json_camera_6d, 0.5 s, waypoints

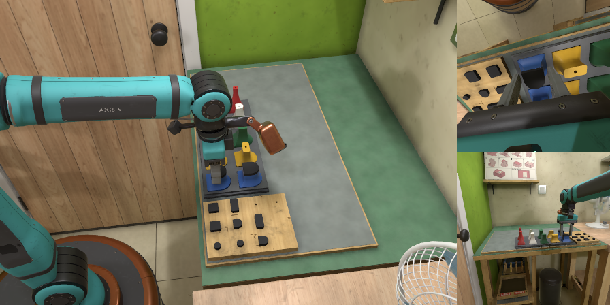R -32 42 1022, 4 70 71, -9 -71 70, 49. Base. Camera 823, -4 -70 -71
{"arm": {"position": [-0.032, 0.042, 1.022], "rotation": [-0.995, 0.091, -0.033, -0.088, -0.706, 0.702], "gripper": 0.049}, "base": [0.000, 0.000, 0.000]}

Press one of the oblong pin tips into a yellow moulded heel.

{"arm": {"position": [-0.025, 0.037, 0.998], "rotation": [-0.995, 0.094, -0.037, -0.092, -0.706, 0.702], "gripper": 0.049}, "base": [0.000, 0.000, 0.000]}
